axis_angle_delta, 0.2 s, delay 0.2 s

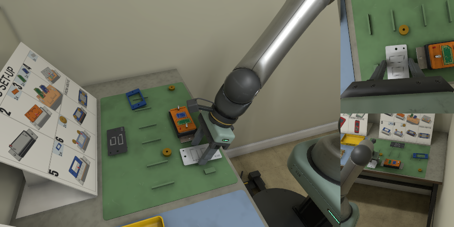R 450 -105 19, 41 -3 -91, -6 -100 0, 59. Camera 596 238 498, -15 -73 -67, -97 26 -6

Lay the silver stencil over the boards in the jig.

position: 0.0 0.0 0.5; gripper: 5.2
